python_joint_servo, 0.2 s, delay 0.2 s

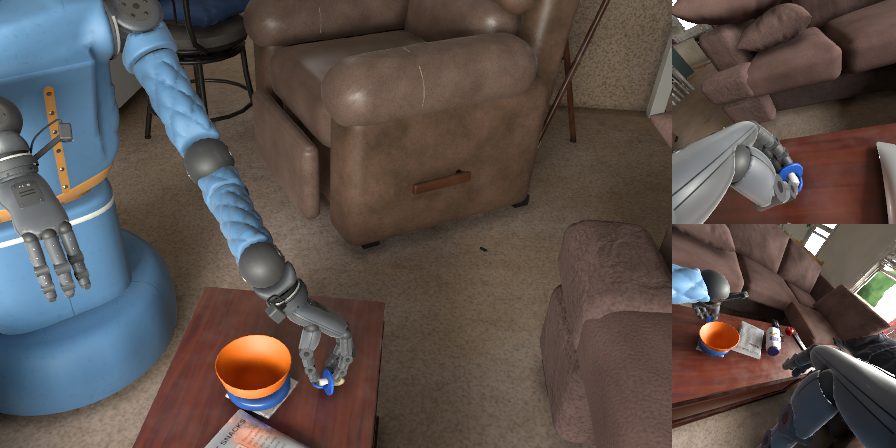R joints 108 26 -83 123 -133 100 -89, 595 -51 265, 0 0 -100, 100 0 0, 96, tips 17 -13 122, 29 106 123, 6 107 125, -18 107 121. L joints 73 5 -24 47 -10 -74 93, 829 255 42, 20 -20 -96, -36 -93 12, 19, tips 17 -30 124, 25 -65 125, 6 -66 125, -14 -64 121. Torso joints 16. Camera 1424 -167 843, -66 49 -57, 59 80 1
right.servo_j([1.892, 0.453, -1.446, 2.155, -2.314, 1.738, -1.551])
right.gripper.move(0.096)
right.move_thumb(0.017, -0.013, 0.122)
right.move_index(0.029, 0.106, 0.123)
right.move_middle(0.006, 0.107, 0.125)
right.move_ring(-0.018, 0.107, 0.121)
left.servo_j([1.282, 0.079, -0.411, 0.828, -0.176, -1.294, 1.624])
left.gripper.move(0.019)
left.move_thumb(0.017, -0.030, 0.124)
left.move_index(0.025, -0.065, 0.125)
left.move_middle(0.006, -0.066, 0.125)
left.move_ring(-0.014, -0.064, 0.121)
torso.move(0.016)

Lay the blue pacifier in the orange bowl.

left.servo_j([1.284, 0.079, -0.411, 0.823, -0.177, -1.289, 1.626])
left.gripper.move(0.013)
left.move_thumb(0.017, -0.030, 0.123)
left.move_index(0.025, -0.063, 0.124)
left.move_middle(0.006, -0.058, 0.125)
left.move_ring(-0.013, -0.055, 0.121)
